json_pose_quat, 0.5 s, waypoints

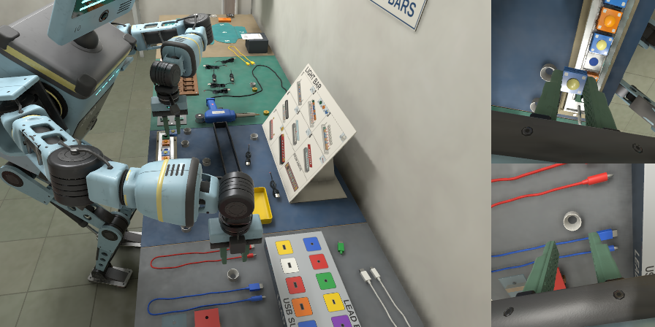R 645 -458 92, 0 -1 -100, 96 27 0, 36. L 371 1 98, 0 0 -100, -96 -27 -1, 25. Base. Camera 692 -895 770, -6 75 -66, 99 11 4
{"right": {"position": [0.645, -0.458, 0.092], "rotation": [0.002, 0.604, 0.797, -0.003], "gripper": 0.036}, "left": {"position": [0.371, 0.001, 0.098], "rotation": [0.003, -0.798, 0.602, 0.000], "gripper": 0.025}, "base": [0.000, 0.000, 0.000]}

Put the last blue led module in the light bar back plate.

{"left": {"position": [0.342, -0.012, 0.090], "gripper": 0.020}}
